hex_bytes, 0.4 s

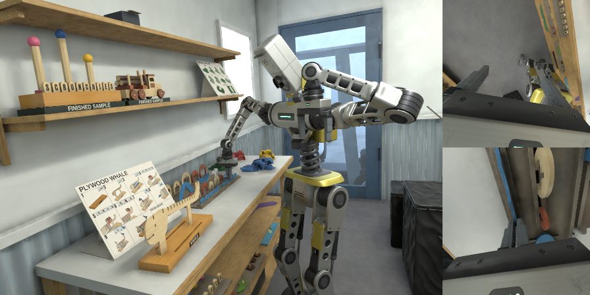R 5 510 1779, 0 100 0, -91 0 40, 5. L 300 163 984, 0 100 0, -43 0 90, 110. Base. Camera 553, -2 18 98, 100 9 0

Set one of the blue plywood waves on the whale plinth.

8B583561F81E7F8838FFF800800800800800800000800800800
